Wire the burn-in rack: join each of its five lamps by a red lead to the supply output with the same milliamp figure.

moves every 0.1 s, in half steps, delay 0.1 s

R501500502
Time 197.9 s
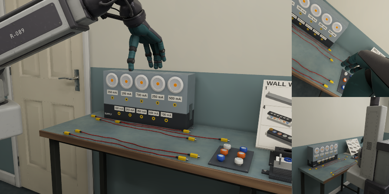C510 R499508447500600500556500583093t515490622i521603619m504605623r487605619l472601598e463467426

B500497500
B498491500
B496481500
B495471500
B493462500
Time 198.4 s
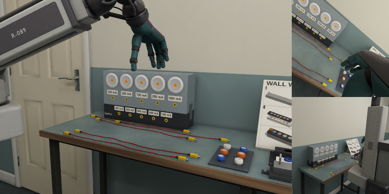C510 R501508445501600499556500583093t515490622i521603619m504605623r487605619l472601598e466467423

R506502501 B492456500
B491450500
B490445500
B489442500
B489441500
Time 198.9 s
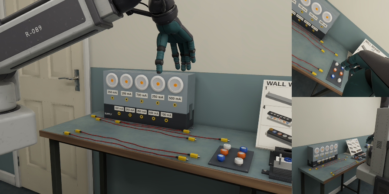C510 R521508425500600500556500583093t515490622i521603619m504605623r487605619l472601598e483467406

B489442500
B490445500
B491449501
B492454501
B493461500
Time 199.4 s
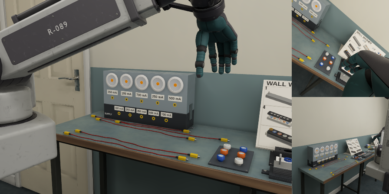C510 R542508404500600500556500583093t515490622i521603619m504605623r487605619l472601598e504467385

B494471500
B496480500
B498489500
hold
hold
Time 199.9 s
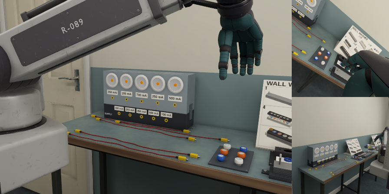C510 R550508396500600500556500583093t515490622i521603619m504605623r487605619l472601598e514467375

hold
hold
hold
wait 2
Rm500499500
Ri498500500m500485501r500493502l500498501
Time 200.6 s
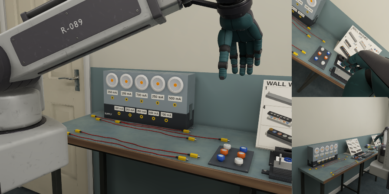C510 R550508396500600500556500583093t515490622i521603619m504605623r487605619l472601598e514467374

Ri496500500m500461494r500464501l501481507
Ri495500500m501442477r501442485l504457503
Rm502449466r503439464l509440482
Rm502470471r504462462l509452467
Rr503484472l507474470
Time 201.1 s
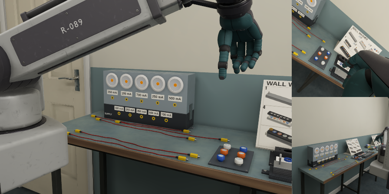C510 R550508396500600500556500583068t515490622i516603619m505542598r490540599l477547595e514467374

Rm501497493
Rr500498494l502498495
R504504517501498502500t500504500i499497501l501500498
R508508540501496502500t500508500i499494502r500500498
R502518567503492505500t500510500i499491503
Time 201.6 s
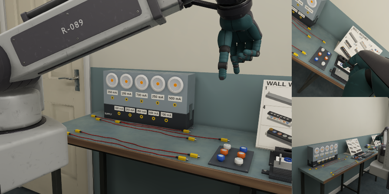C510 R550508397500600500556500583064t515491622i516603619m507536587r491531579l482532572e515467375

R489530586506488508500t500510499i500490502
R476540599505484511500t500510496i500490497
R469544609505482511500t500511489i500490491
R464546613508480512500t500510487i500490486
R464546613509480513500t501510489i501490487
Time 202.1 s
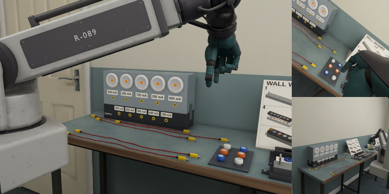C510 R545517422491600503544501590036t515510615i515585616m507536587r491532578l482533571e517474391

R463546615507480514500t501509493i502490492
R465546614506480515500t502510495i502490497
R463548615507480514500t501505497i501498499
R465548614506480513500t500504498i500497499
R463548615505480514500t500502499i501496498l501500499
